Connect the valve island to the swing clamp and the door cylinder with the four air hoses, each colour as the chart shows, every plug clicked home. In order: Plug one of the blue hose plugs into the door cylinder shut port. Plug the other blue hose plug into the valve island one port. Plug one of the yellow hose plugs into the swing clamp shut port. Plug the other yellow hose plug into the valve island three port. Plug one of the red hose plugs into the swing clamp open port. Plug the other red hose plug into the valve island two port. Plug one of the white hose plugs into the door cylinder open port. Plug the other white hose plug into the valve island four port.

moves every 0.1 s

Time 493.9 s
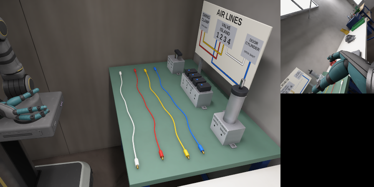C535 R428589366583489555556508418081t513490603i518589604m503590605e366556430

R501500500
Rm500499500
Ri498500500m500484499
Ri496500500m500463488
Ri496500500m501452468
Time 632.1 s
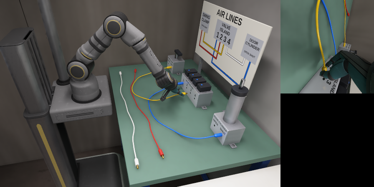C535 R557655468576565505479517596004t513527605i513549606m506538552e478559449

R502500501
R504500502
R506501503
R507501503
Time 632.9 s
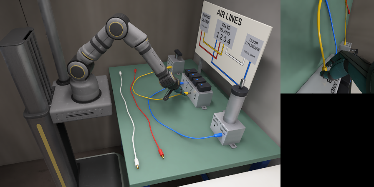C535 R561656469576565505479517596004t513527605i513549606m506538552e480561450

R506499501
R506499500
R506499500
R506500499
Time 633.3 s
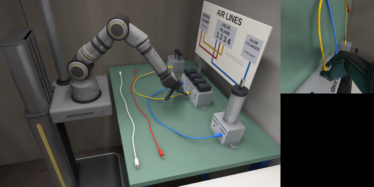C535 R562656469576565505479517596004t514527605i513549606m506538552e481561450

R507500500t500512496i502488496
R507500500t499514495i502486495
R506499500t500516494i503484494
Rt499517494i503482493
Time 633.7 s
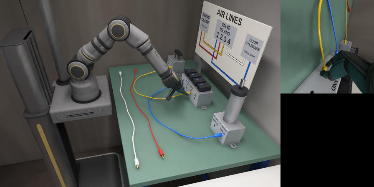C535 R564656469576565505479517596003t514528605i513549606m506538552e482562450

Rt500519493i504481492
Rt500521492i503479491
Ri504479491
Rt501525490i505475488m500499501
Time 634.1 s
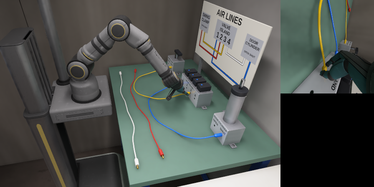C535 R564656469576565505479517596003t514528605i514549606m506538552e482562450

R505499500t504536480i507464477
R507499500t505541474i509460470
R508499500i509459470
R509499500i510459469
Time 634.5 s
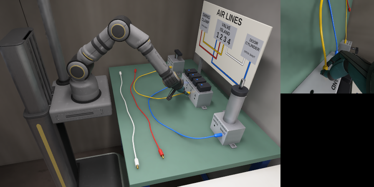C535 R564656469576565505479517596000t514530604i514549606m506537553e482563450

R510499500i509459469
R510499501
R510499501
R511499500
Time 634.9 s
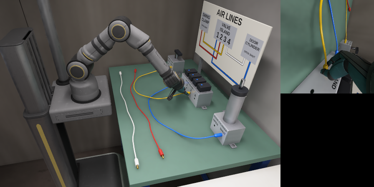C535 R565656469575566505479517596000t516532603i514550606m506537553e483563450

hold
R510498499
Rt501529480i508464473
Rt500527481i508465473
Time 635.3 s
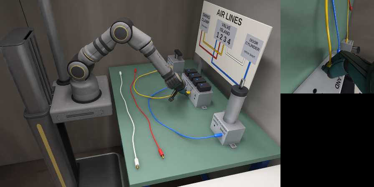C535 R567657469575566505479518596000t520541600i515544604m506537553e484565450

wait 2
R501492501
R499492501t499521487i506472482
R498492502t499508496i501489495
R499492501t500499500i500501500
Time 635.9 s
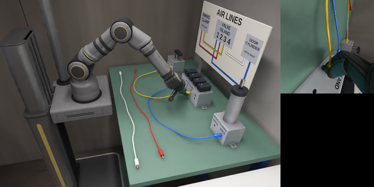C535 R566657469576565504479518596000t520540600i514544604m506537553e483564450

Ri501501500
Rt500499500i501501500
Rt499499499i500501499
Rt497494501i499504500m500500501
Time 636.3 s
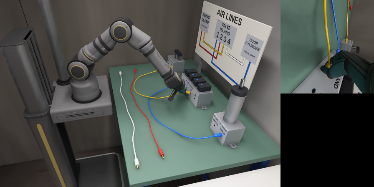C535 R566657469576565504479518596000t522537601i515548605m506537553e483564450

Rt493486503i498509500m500499505
Rt491483503i498510500m500499506
Rt489484502i498508499m500499506
Rt494491501i499503500m500500505
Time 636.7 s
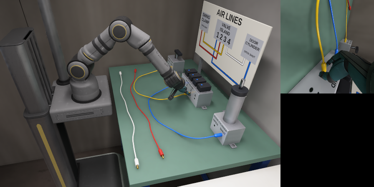C535 R566655470576565505479517596013t514522604i513558605m506536559e483563450

Rt499499500i500499500
R499501499t501503500
R494501499501499497500t502503500
R489502498501499494500
